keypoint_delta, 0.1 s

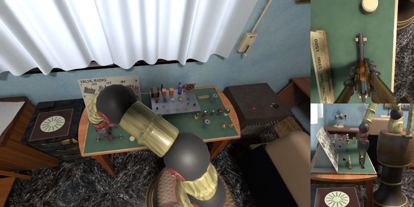R -310 918 359, 1 100 0, 12 0 -99, 13. Base. Camera 958, 0 82 58, 100 -1 0

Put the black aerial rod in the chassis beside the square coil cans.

R500496500501501488498501513 B500500500
